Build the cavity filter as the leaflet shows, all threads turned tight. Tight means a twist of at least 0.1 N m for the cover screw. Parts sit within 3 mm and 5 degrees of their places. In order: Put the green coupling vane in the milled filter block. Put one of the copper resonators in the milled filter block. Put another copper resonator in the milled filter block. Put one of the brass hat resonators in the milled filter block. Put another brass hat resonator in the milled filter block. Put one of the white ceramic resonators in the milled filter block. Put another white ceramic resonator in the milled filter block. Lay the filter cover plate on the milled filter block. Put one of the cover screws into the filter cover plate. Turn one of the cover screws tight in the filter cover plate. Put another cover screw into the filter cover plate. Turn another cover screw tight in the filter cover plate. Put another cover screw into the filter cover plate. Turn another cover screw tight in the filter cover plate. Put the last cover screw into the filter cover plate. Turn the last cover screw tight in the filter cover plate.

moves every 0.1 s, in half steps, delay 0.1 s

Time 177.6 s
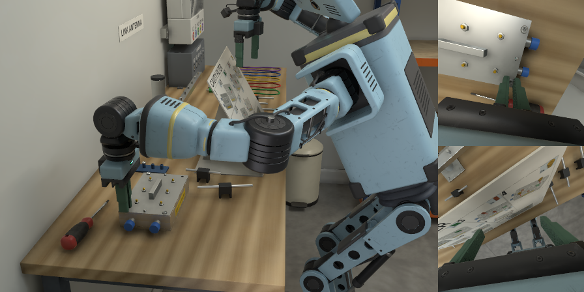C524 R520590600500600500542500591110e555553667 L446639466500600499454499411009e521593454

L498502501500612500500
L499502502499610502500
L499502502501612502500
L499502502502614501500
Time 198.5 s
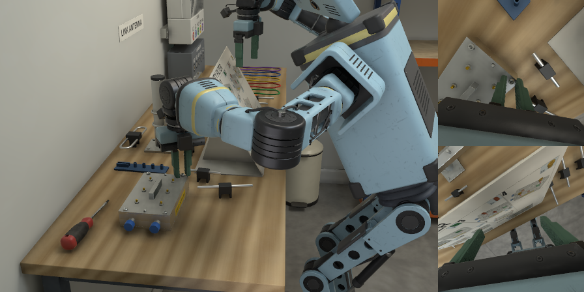C524 R520590601500600500542500591110e555553667 L474639506500600498593501537018e526589451

hold
hold
L500500500500508500500
L500500500500546500500
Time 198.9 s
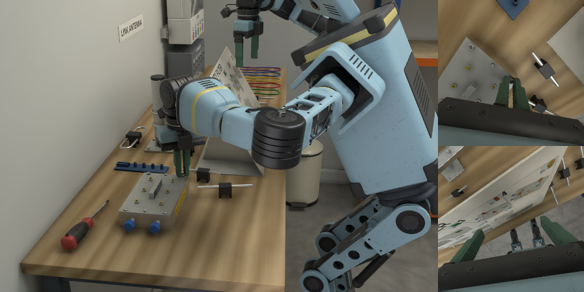C524 R520590601500600500542500591110e555553667 L474639506500600498593501536009e526589451

L500500500500588500500
L500500500500608500500
L500500500500612500500
L500500500500612500500
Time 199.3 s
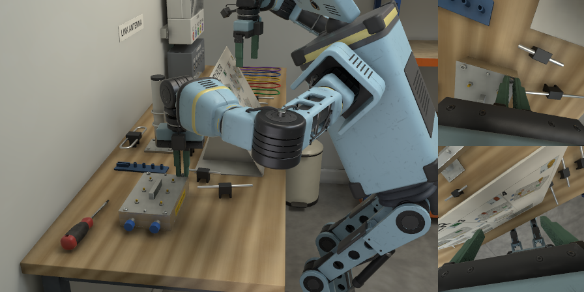C524 R520590601500600500542500591110e555553667 L474639506500600498596500471009e526589450

L500500500500612500500
L500500500500612500500
L500500500500612500500
L500500500500612500500
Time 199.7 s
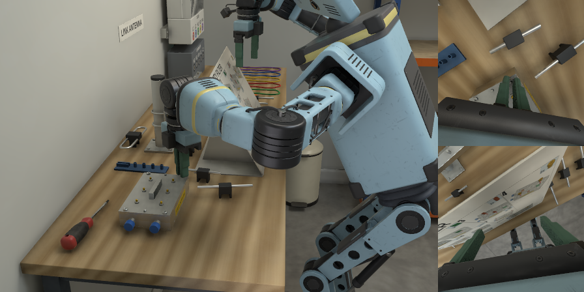C524 R520590601500600500542500591110e555553667 L474639506499600498542499409009e526589450

L500500500500612500500
L500500500500614500500
L500500500500614500500
L500500500500612500500
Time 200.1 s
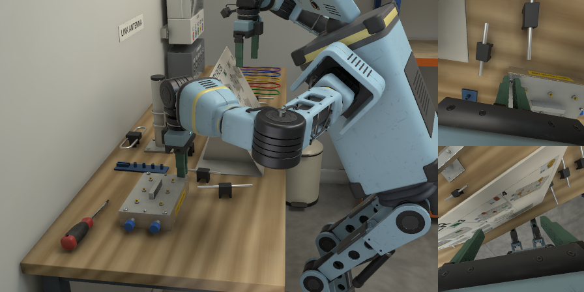C524 R520590601500600500542500591110e555553667 L474639506499600498450498414009e526589450

L500500500500612500500
L500500500500612500500
L500500500500612500500
L500500500500612500500
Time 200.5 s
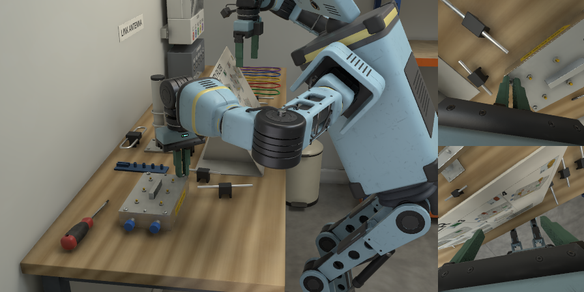C524 R520590601500600500542500591110e555553667 L474639506500600499405499470009e526589450

L500500500500614500500
L501500498500612500500
L501500498500612500500
L501500498500614500500
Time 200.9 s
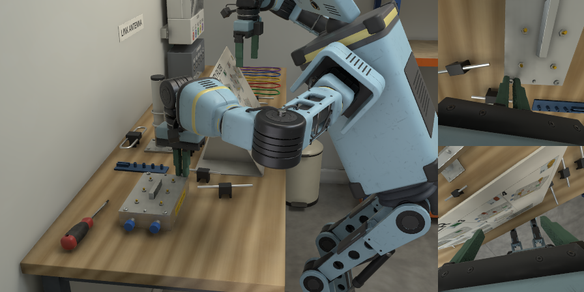C524 R520590601500600500542500591110e555553667 L474639506500600499421501561009e526589450

L498500499500612500500
L498500499500612500500
L498500499500614500500
L498500499500616500500
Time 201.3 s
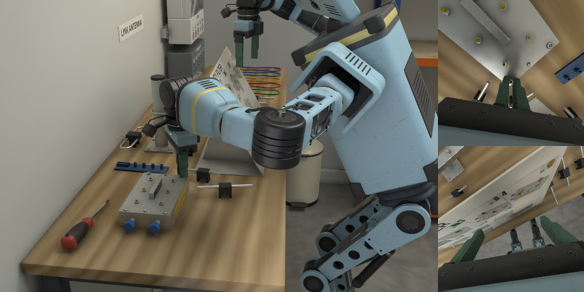C524 R520590601500600500542500591110e555553667 L474639506500600499483501599009e526589451

L498500499502618501500
L498500499501610502510
L498498499499530502509
L500496500500438500500
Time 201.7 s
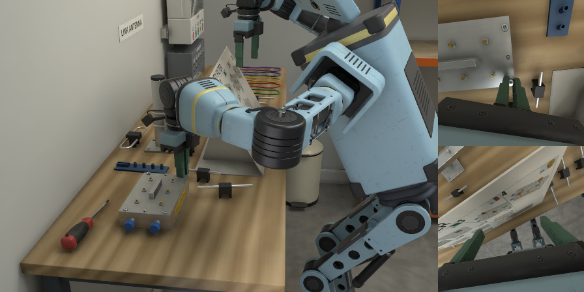C524 R520590601500600500542500591110e555553667 L474639506500600499557501582018e526589450

L500496500501392498500
L500498500500382500500
L500500500500382500500
L500498500500380500500
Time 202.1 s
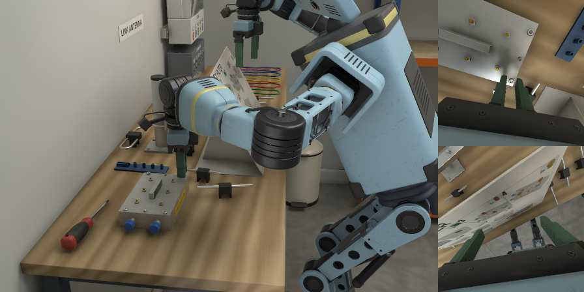C524 R520590601500600500542500591110e555553667 L474638506500600498483502599018e526589450

L500498500500380500500
L499500502500382500500
L500500500500384500500
L500500500500382500500
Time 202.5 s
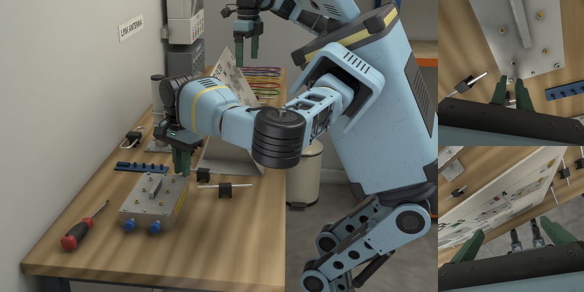C524 R520590601500600500542500591110e555553667 L474638506500600499412501548018e526589451

L500500500500384500500
L500502500500382500500
L500500500500384500500
L500500500500386500500
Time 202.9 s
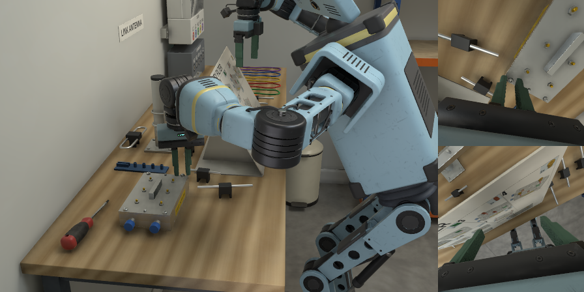C524 R520590601500600500542500591110e555553667 L474638506500600499407499462018e526588450

L500500500500386500500
L500500500500388500500
L500500500500390500500
L500500500500388500500
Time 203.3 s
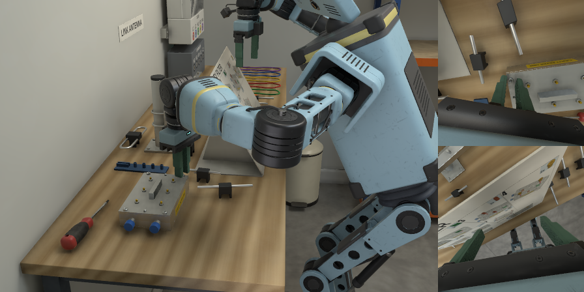C524 R520590601500600500542500591110e555553667 L474638506499600499468499405018e527588450

L500500500500388500500
L500500500500388500500
L500500500501386498500
L500502500501386498500
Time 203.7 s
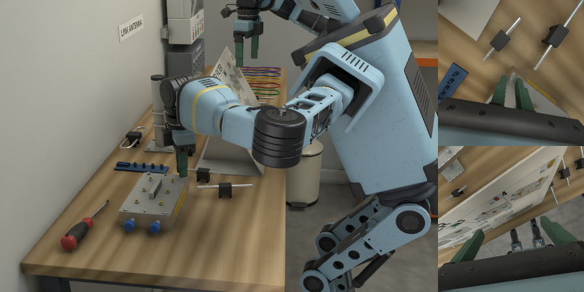C524 R520590601500600500542500591110e555553667 L474638506499600499550499413018e526588450

L500504500500384500500
L500504500500382500500
L500502500500382500500
L500500500500382500500
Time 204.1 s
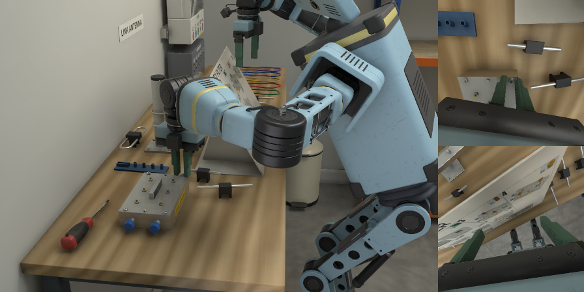C524 R520590601500600500542500591110e555553667 L474639506499600499599500484018e527588450

L500500500501410498482
L500500500501456498500
hold
hold
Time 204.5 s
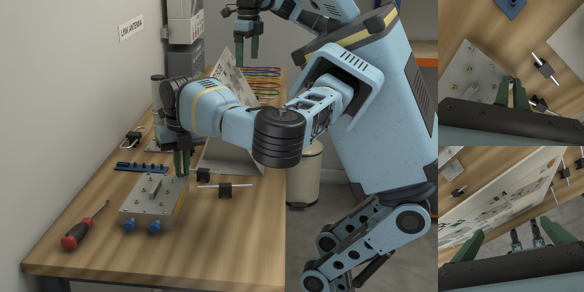C524 R520590601500600500542500591110e555553667 L474639506500600499593500536009e526589450

hold
hold
L500502500499550502500
L500502500499598502500
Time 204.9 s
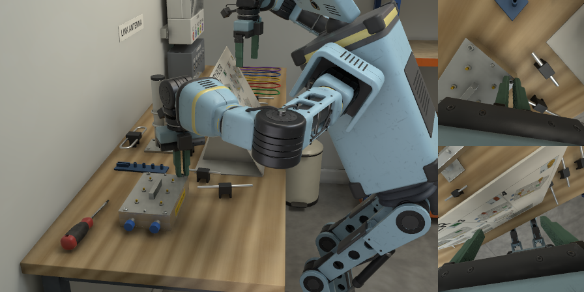C524 R520590601500600500542500591110e555553667 L474639506500600499595500531009e526588450

L500502500500616500500
L500502500500616500500
L500502500499618502500
L500502500499618502500
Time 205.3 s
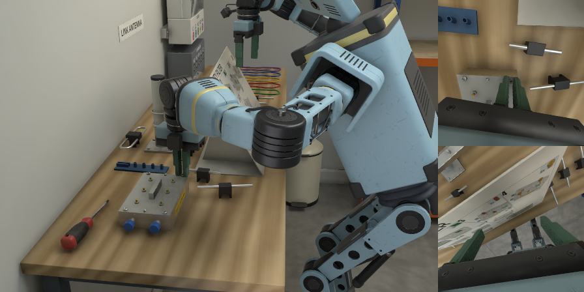C524 R520590601500600500542500591110e555553667 L474639506500600499585500447009e526588450

L500502500500618500500
L500502500500616500500
L500502500500616500500
L500502500500618500500
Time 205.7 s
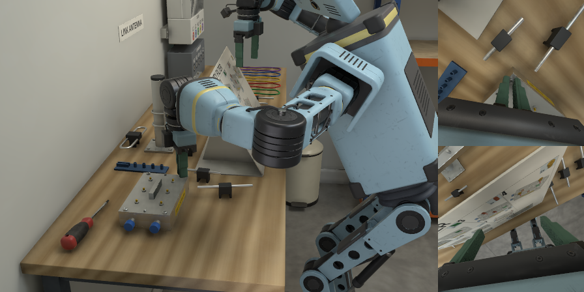C524 R520590601500600500542500591110e555553667 L474639506499600498513499401009e526588450

L500502500500618500500
L500502500502618501500
L500502500502618501500
L500502500500618500500
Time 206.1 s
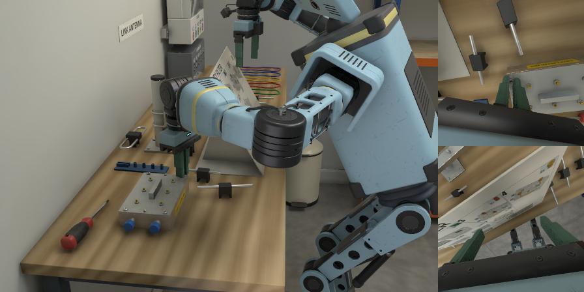C524 R520590601500600500542500591110e555553667 L474639506499600499431499428009e527588450

L500502500500618500500
L500502500500616500500
L500502500500618500500
L500502500500618500500
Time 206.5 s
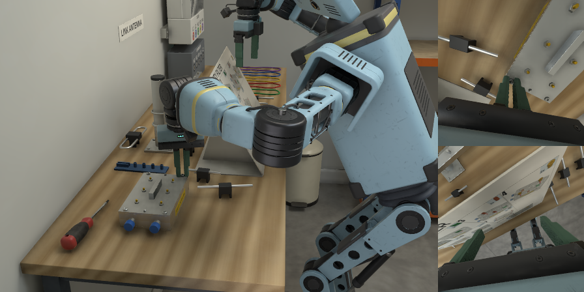C524 R520590601500600500542500591110e555553667 L474639506500600499400500508009e526589450

L500502500500616500500
L500502500502616501500
L500502500502618501500
L500502500500620500500
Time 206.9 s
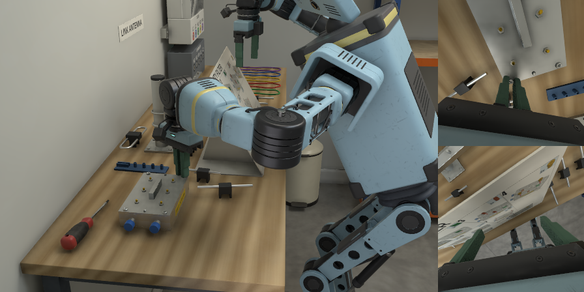C524 R520590601500600500542500591110e555553667 L474639506500600499453501588009e526588450

L500502500500618500500
L500502500500616500500
L500502500500618500500
L500500500500602500510
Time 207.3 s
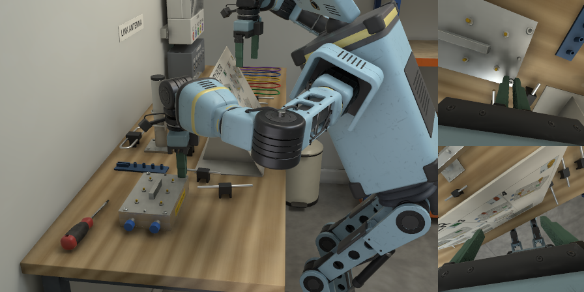C524 R520590601500600500542500591110e555553667 L474639506500600498528501596009e526589451

L500500500500520500509
L500498500500430500500
L500494500500388500500
L500494500500382500500
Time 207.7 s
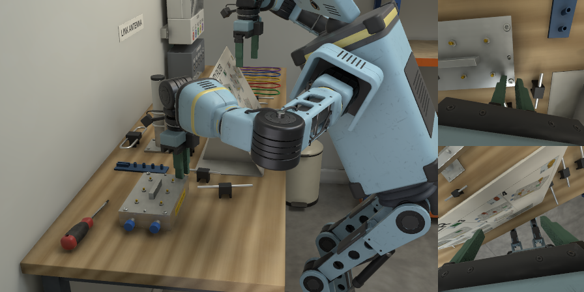C524 R520590601500600500542500591110e555553667 L474639506501600498523501597018e526589451

L500498500500382500500
L500500500500380500500
L500500500500382500500
L500500500500382500500
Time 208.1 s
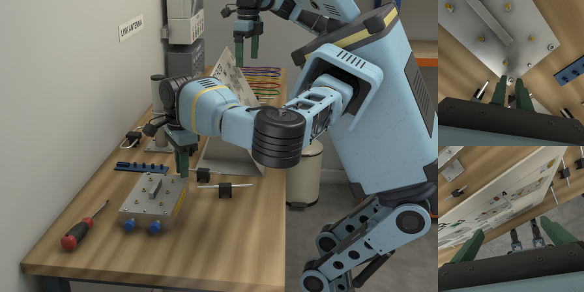C524 R520590601500600500542500591110e555553667 L474638506500600499439501579018e527588450

L500500500500384500500
L500500500500382500500
L500500500500384500500
L500500500501388498500
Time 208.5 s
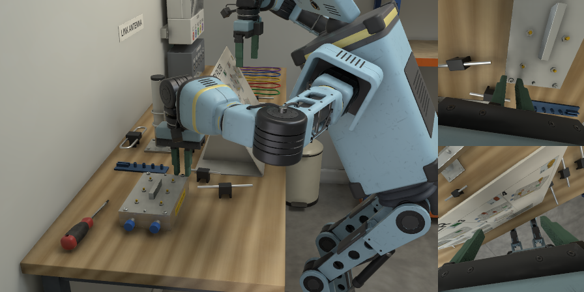C524 R520590601500600500542500591110e555553667 L474638506499600499400499492018e527587450

L500500500501388498500
L500500500500386500500
L500500500498390499500
L500500500500390500500
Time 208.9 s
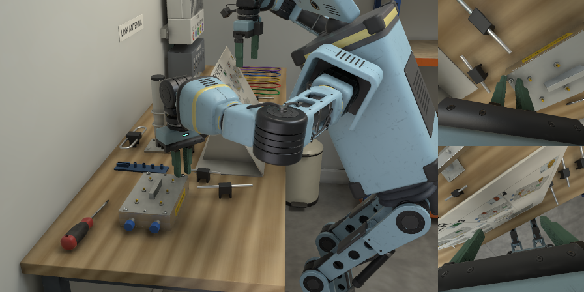C524 R520590601500600500542500591110e555553667 L474638506499600499432499426018e527587450

L498500501500388500500
L500500500500388500500
L500502500500388500500
L500500500501388498500
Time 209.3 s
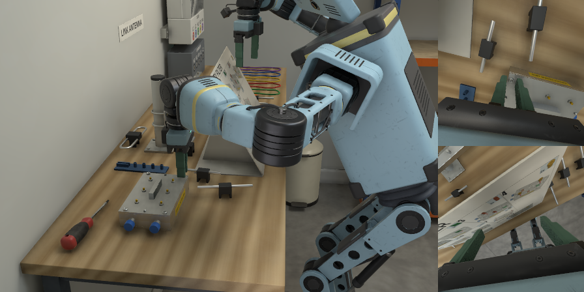C524 R520590601500600500542500591110e555553667 L474638506499600499510499400018e527587450

L500500500501386498500
L500502500498388499500
L500504500498388499500
L500504500500384500500
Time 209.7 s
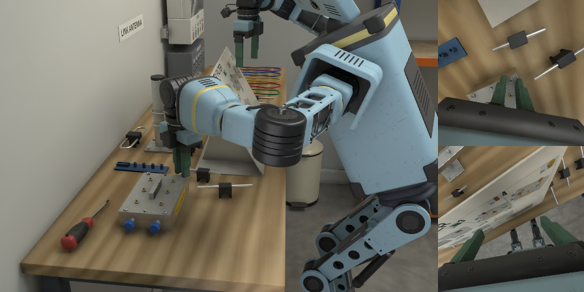C524 R520590601500600500542500591110e555553667 L474639506500600498581499442018e526589451

L500504500500384500500
L500502500500382500500
L500500500500404500482
L501500498500450500500
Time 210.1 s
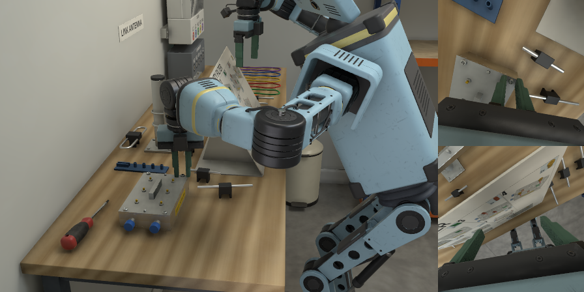C524 R520590601500600500542500591110e555553667 L474639506499600498595501531011e526588450

hold
hold
hold
hold
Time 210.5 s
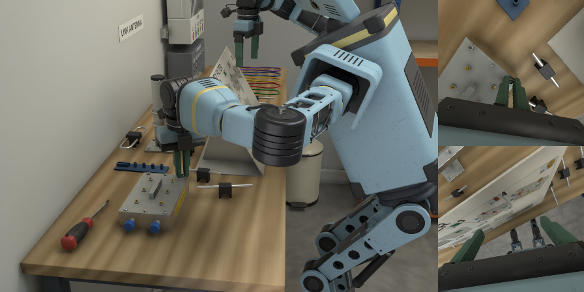C524 R520590601500600500542500591110e555553667 L474639506499600498593501536009e527588450

L500500500500550500500
L500500500500598500500
L500500500500614500500
L500500500500614500500
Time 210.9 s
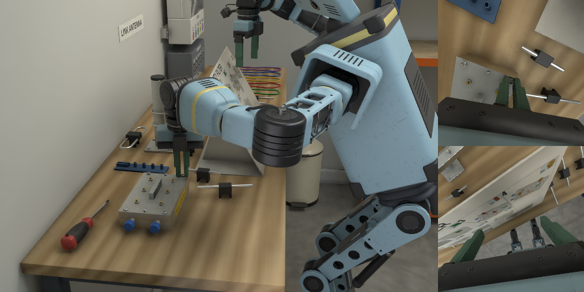C524 R520590601500600500542500591110e555553667 L474639506500600498598500480009e526588450

L500500500500614500500
L500500500500614500500
L500500500500612500500
L500500500502612501500
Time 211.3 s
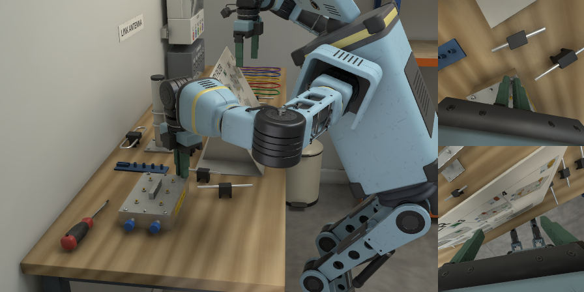C524 R520590601500600500542500591110e555553667 L474639506500600498550499413009e526588450

L500500500502614501500
L500500500499612502500
L500500500499612502500
L500500500502612501500
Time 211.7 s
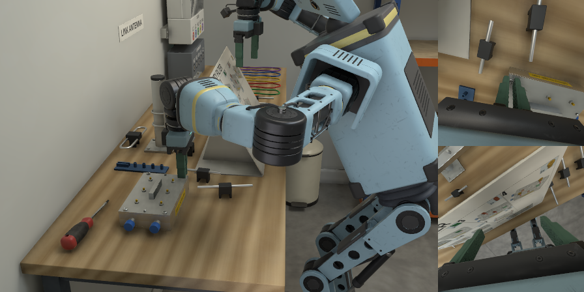C524 R520590601500600500542500591110e555553667 L474639506499600499467499406009e527587450

L500500500500612500500
L500500500500612500500
L500500500500612500500
L500500500502614501500
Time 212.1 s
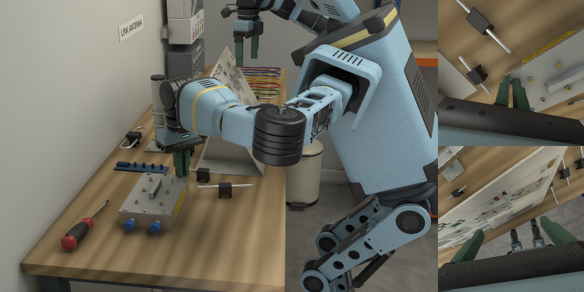C524 R520590601500600500542500591110e555553667 L474639506500600499407499462009e527588450

L500500500502614501500
L500500500500616500500
L500500500500616500500
L500500500500618500500
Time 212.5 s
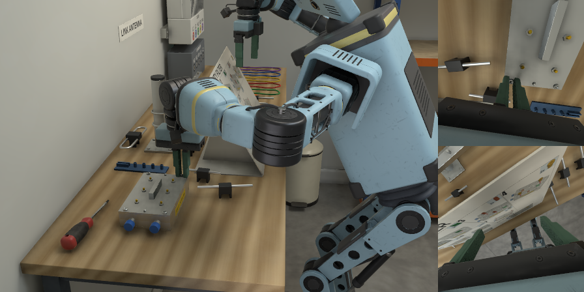C524 R520590601500600500542500591110e555553667 L474639506500600499412501547009e526588450

L500500500499618502500
L500500500501618502500
L500500500500618500500
L500500500500618500500
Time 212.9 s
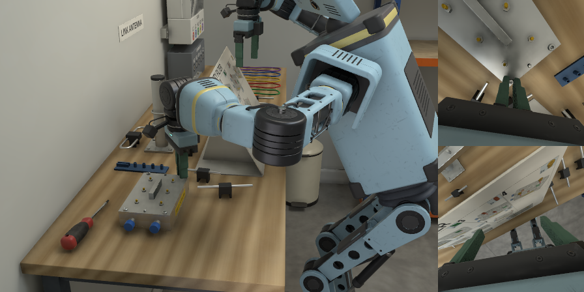C524 R520590601500600500542500591110e555553667 L474639506500600498492502600009e526588451

L500500500500618500500
L500500500500618500500
L500500500500584500510
L500498500500496500509
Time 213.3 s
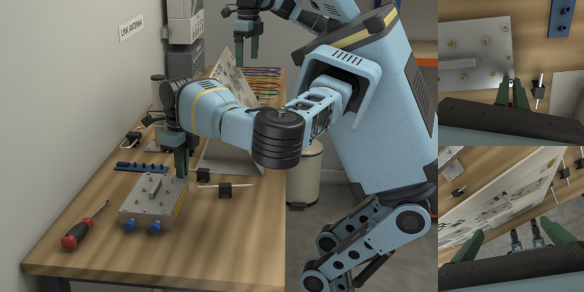C524 R520590601500600500542500591110e555553667 L474639506500600498556501583011e526589451

L500496500500420500500
L500496500500392500500
L500498500500392500500
L500498500500390500500
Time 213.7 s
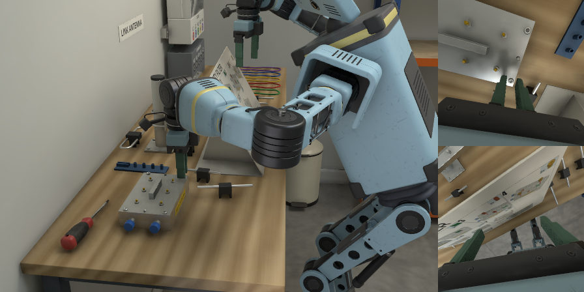C524 R520590601500600500542500591110e555553667 L474639506500600499490501599018e526588451

L500500500500390500500
L500500500501390498500
L500500500501390498500
L500500500500390500500
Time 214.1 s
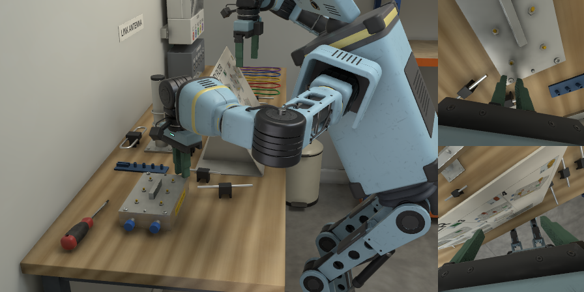C524 R520590601500600500542500591110e555553667 L474639506501600499420501560018e526588450

L500500500500390500500
L500500500500392500500
L500500500500390500500
L500500500500390500500
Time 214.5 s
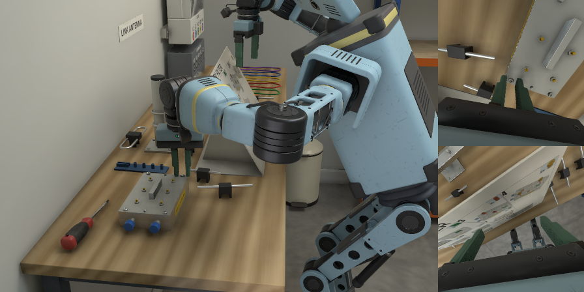C524 R520590601500600500542500591110e555553667 L474639506500600499402499481018e527586450

L500500500501390498500e498510499
L500500500501390498500
L500500500500392500500
L500500500498390499500
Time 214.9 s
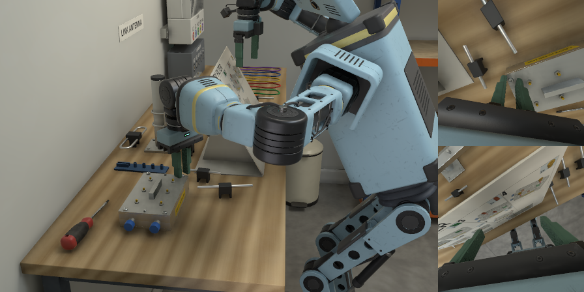C524 R520590600500600500542500591110e555553667 L474639506500600499448499415018e527586450

L500498500498390499500
L500500500500392500500
L500502500500390500500
L500504500500390500500
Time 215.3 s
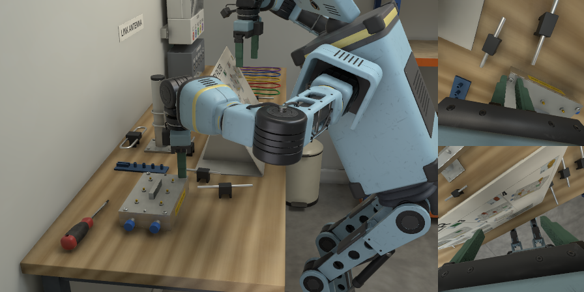C524 R520590601500600500542500591110e555553667 L474639506499600499528499404018e527587450

L500504500500392500500
L500504500501390498500
L500502500501388498500
L500502500500390500500
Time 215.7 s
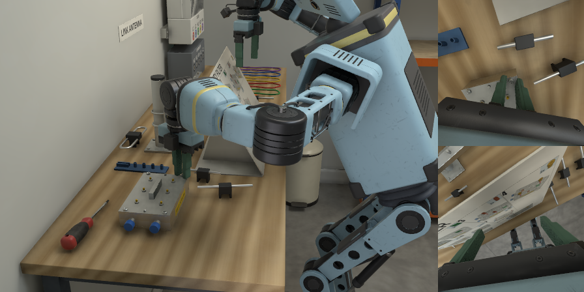C524 R520590601500600500542500591110e555553667 L474639506500600499590500456018e527587450

L500500500498406499482
L500500500500448500500
hold
hold
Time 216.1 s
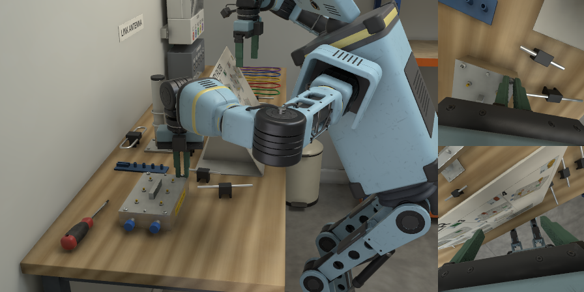C524 R520590601500600500542500591110e555553667 L474640506499600499600501498009e527587450

hold
hold
L501500498498546499500
L501500498500592500500
L501500498500610500500
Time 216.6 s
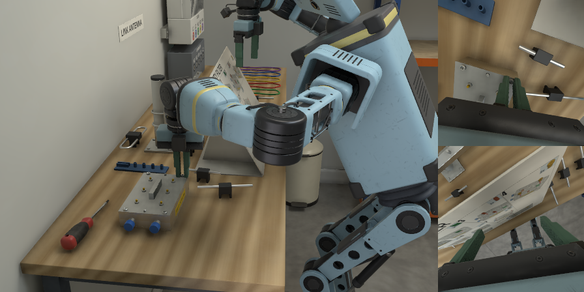C524 R520590601500600500542500591110e555553667 L474639506500600498597500474009e527587450

L500500500499610502500
L498500499499608502500
L498500499500610500500
L498500499500608500500
